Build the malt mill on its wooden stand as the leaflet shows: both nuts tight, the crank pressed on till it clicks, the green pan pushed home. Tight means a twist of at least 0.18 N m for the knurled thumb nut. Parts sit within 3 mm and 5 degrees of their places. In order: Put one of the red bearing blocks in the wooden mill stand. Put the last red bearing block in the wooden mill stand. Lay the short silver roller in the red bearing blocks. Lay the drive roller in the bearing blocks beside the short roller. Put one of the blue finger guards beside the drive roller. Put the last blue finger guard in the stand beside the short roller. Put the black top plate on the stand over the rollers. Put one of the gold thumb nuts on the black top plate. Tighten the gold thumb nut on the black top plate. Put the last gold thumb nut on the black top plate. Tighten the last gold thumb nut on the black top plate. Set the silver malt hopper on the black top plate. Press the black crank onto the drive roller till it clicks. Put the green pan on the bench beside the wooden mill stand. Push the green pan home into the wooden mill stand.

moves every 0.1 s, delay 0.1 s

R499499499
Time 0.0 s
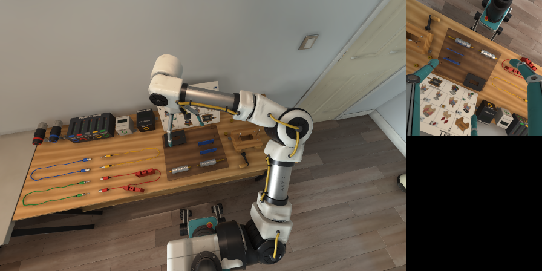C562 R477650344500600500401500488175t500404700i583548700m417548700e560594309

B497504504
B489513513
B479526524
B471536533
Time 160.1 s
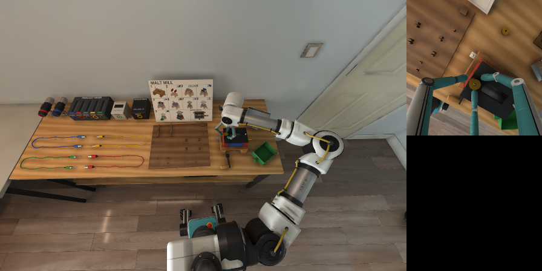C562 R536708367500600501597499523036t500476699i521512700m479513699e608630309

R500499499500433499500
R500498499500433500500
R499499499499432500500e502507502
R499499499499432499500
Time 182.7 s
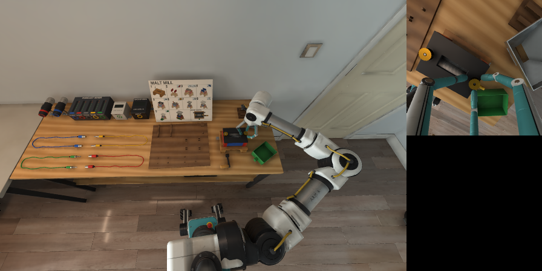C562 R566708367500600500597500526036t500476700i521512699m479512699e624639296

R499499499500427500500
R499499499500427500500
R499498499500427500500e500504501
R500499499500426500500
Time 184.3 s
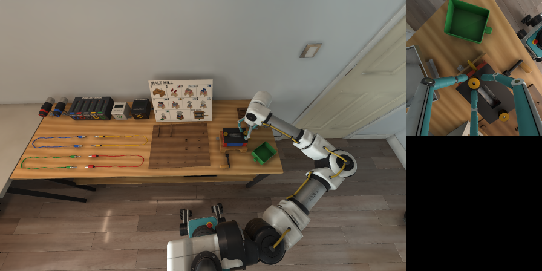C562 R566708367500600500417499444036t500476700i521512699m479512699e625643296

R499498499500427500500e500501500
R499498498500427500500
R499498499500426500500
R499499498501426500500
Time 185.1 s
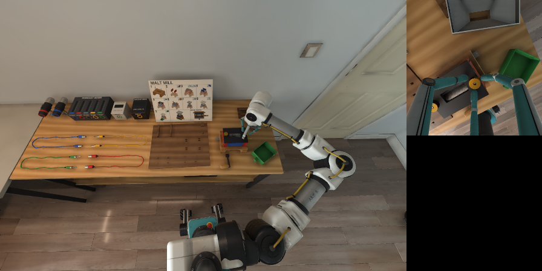C562 R567708367500600500557500418029t500480700i518511699m482511699e625645296

Rt500506500i496497500m504498500
Rt500506500i496497500m504498500
Rt500501499i499500500m504498500
Rm504497500
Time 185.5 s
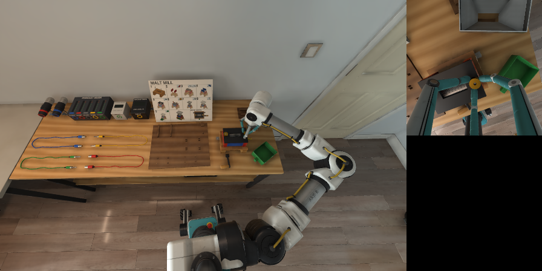C562 R567708367500600500561500421023t500483700i517510700m486508700e625645296

Rt500507498i494496498m505497498
Rt500514496i486492495m511494495
Rt500515496i484491494m512493495
R500499499500513500500t500513496m512493495
R500498498500536500500t500513496i484490494m513492495
R500498498500557500500t500515495i482489493m515491494e500496499
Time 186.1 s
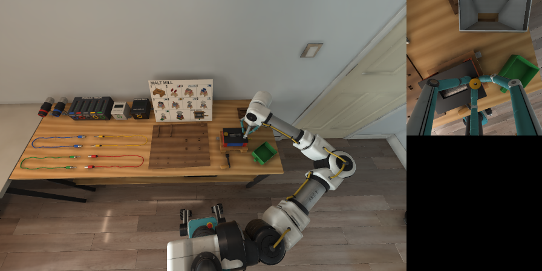C562 R567708367500600500555500416019t500485699i515509699m486508699e625645296

R500498498500569499500t500516494i481488492m517491493
R499498498500573499500t500517494i480488492m518491493
R499499498500574500500
R499498498500574500500e500499500
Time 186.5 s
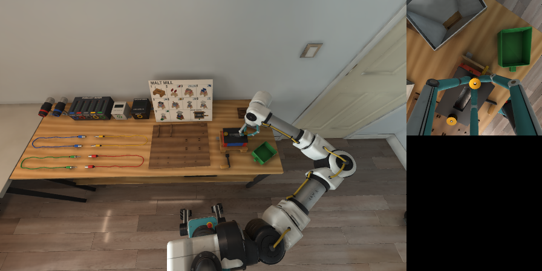C562 R567708367500600500479500402019t500485699i516508699m487507699e625644296

R499498497500574500500
R499498497500574500500e500495499
R498498497500574500500
R498498497500574500500
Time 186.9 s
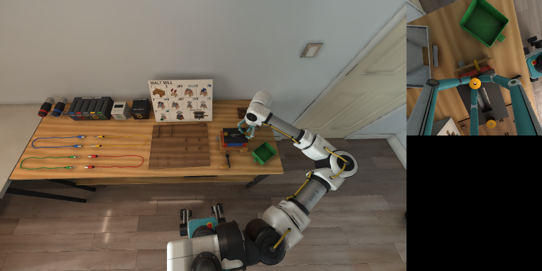C562 R567708367500600500412500453019t500485699i515508699m487508699e625642295

R497498497500574500500e500499500
R497498498500574500500
R497498498500573500500e500495499
R497498498500573500500
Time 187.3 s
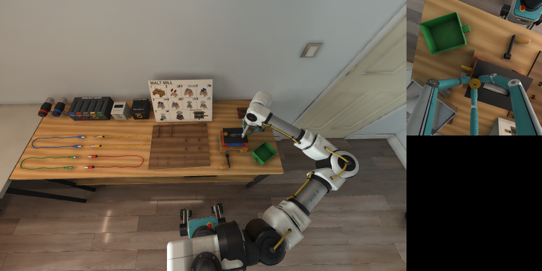C562 R567708367500600500407500537019t500485699i515509699m487507699e624641295

R497498498500574500500
R497498499501574500500
R496498499501574500500e500498500
R497498499501574500500e500497499
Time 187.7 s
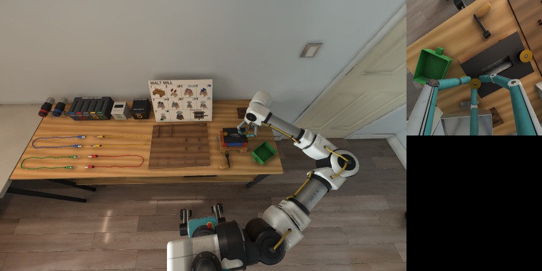C562 R567708367501600500469500595019t500485699i515509699m487507699e624641296

R497498500501574500500i481487492
R497498500501574500500e501495499
R497498500501574500500
R497498500501574500500
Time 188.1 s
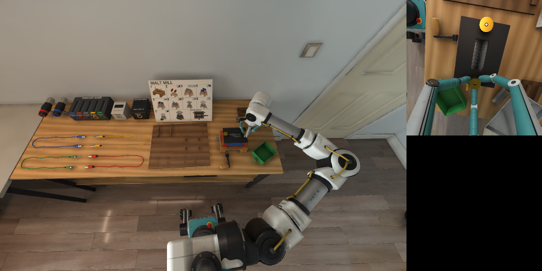C562 R567708367501600500552500585019t500485699i515508699m487507699e624639296

R498498501501574500500
R498498501501574500500e500498500
R499498501501574500500
R499497500501561500500t500516495m519492493
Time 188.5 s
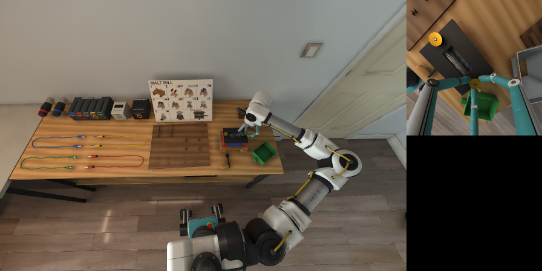C562 R566708367501600500599499515019t500485699i515509699m487508699e624638296

R499498500501538500500
hold
R500498500500505500500
hold
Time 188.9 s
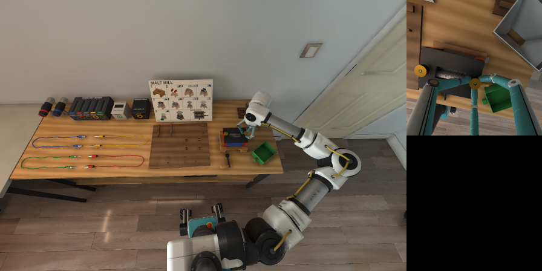C562 R566709367500600500596500471019t500486699i516508699m487508699e624639296

hold
Rt500512496i485490494m514493495
Rt500504499i495497499m505498499
Rt500499500i501500500m499500500
Rt500499500i501501500m499501500
Rt500499500i502501500m499501500
R499498499t500499500i502501500m499502500
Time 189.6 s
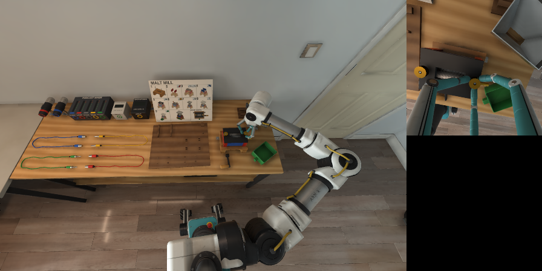C562 R567708367500600500596500471024t500482700i517510700m484509699e625639296

R499498499t500494500i505503500m496503500
Rt500492500m494504500
Ri502502500m495502500
Rt500498500
R499498499500496500500e501498500
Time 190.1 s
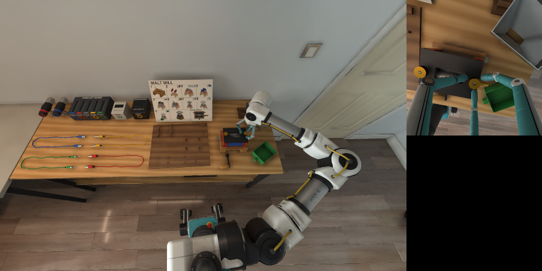C562 R567708367500600500596500471037t500475700i521512700m479512700e624639296

R499499499500476500500e500500500
R499499499500453500500
R499500498500436500500e502503500
R499499499500429500500
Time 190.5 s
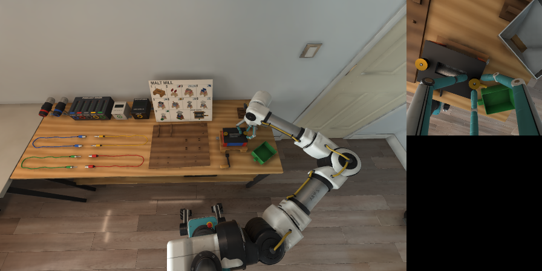C562 R567709368500600500600500504036t500475700i521512700m479512700e624639296

R499498498500427500500
R499498499500426500500e501503500
R499499499500426500500
R499499499500426500500
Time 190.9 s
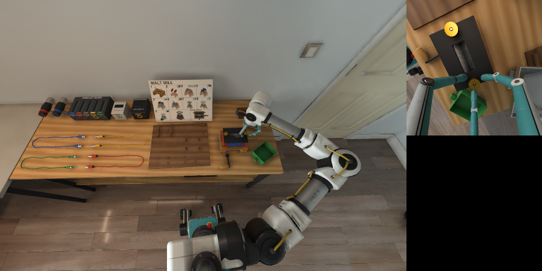C562 R567708367500600500562500579036t500475700i521512700m479512700e624639296

R499499499500427500500
R499499499500427500500e501504500
R499498499500427500500
R499498498500426500500
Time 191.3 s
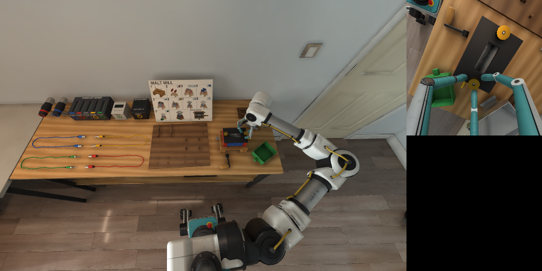C562 R566708367500600500480500598036t500475700i521512700m479512700e625641296

R499498498500426500500e501505500
R500499499500426500500
R499499499500426500500e500501500
R499499499500427500500
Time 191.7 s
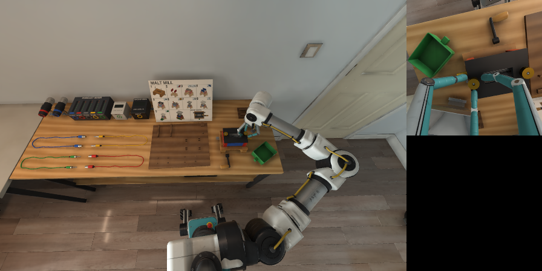C562 R567708367500600500412499547036t500475700i521512700m479512700e625642296

R499499499500427500500
R499499499500426500500
R499499499500426500500e500503501
R499499499500426500500
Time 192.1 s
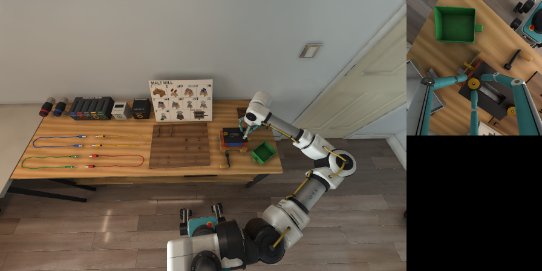C562 R566709368499600500407499463036t500475700i521512700m479512700e625644297

R499498499501426500500
R499498499501426500500e500504501
R499498498500427500500
R499498498500427500500e500501500
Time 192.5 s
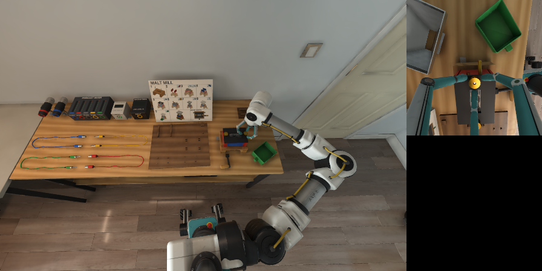C562 R567708367500600500468500405036t500475700i521512700m479512700e625644296

R499498499500427500500
R499498499501430500500t500504500i497498500m502499500
R499499499501450500500t500506500i495497500m504497500
R499499499500473500500t500506500
